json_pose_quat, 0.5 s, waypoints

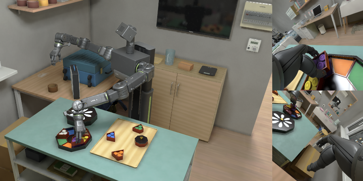R 452 -401 301, 1 0 -100, 91 42 0, 70, tips 13 -2 105, 20 80 105, 5 81 106, -8 34 55, -18 33 50. L 718 217 66, 19 -1 -98, -36 -93 -5, 49, tips 13 -10 105, 20 -72 106, 5 -72 105, -9 -36 47, -18 -35 42. Base. Camera 1449 1347 1143, -65 -59 -48, -69 72 6
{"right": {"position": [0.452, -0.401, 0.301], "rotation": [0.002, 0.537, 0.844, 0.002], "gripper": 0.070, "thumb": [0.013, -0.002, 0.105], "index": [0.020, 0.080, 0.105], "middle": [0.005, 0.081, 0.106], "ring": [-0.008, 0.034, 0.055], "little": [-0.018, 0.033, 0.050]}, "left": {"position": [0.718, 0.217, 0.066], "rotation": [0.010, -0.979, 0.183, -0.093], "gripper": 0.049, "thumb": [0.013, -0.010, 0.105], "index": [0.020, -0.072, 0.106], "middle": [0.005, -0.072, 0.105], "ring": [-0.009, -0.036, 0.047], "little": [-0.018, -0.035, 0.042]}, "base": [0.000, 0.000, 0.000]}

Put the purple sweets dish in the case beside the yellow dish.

{"right": {"thumb": [0.012, -0.002, 0.105]}, "left": {"position": [0.718, 0.217, 0.040], "rotation": [0.011, -0.979, 0.183, -0.094], "gripper": 0.035, "thumb": [0.014, -0.028, 0.102], "index": [0.019, -0.063, 0.105], "middle": [0.005, -0.062, 0.104], "ring": [-0.009, -0.036, 0.046]}}
